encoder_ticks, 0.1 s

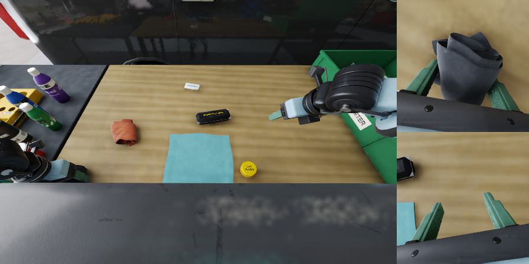R joints 114 69 -97 129 -114 70 54, 468 -287 140, 42 7 -91, 18 -98 1, 65. L joints 85 97 -93 132 -108 66 54, 276 432 17, -1 0 -100, 26 -97 0, 74. Torso joints 441. Base. Head 0 58. Camera 163 0 519, 53 0 -85, 0 -100 0
3342,2828,946,3510,751,2845,2667,65,3017,3147,993,3549,814,2800,2663,74,441,0,0,2048,2049,2706

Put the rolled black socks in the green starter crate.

3342,2828,946,3510,751,2845,2667,65,3017,3147,993,3549,815,2800,2663,71,441,0,0,2048,2050,2706
